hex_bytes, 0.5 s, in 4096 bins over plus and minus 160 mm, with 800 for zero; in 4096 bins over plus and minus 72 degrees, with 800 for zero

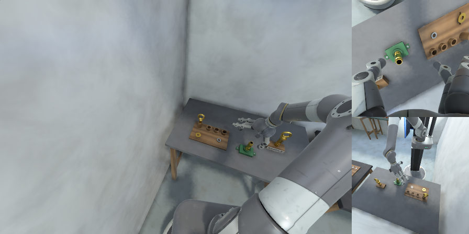R 469 739 519, -17 97 19, -63 -25 74, 125, tips 0 -77 176, 30 125 157, 0 72 178, -30 125 157. Base. Camera 906, 0 73 68, 100 0 0

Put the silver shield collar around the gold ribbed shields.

935A9798687C83D6E86938008928038008008008007197FD800800800800800800
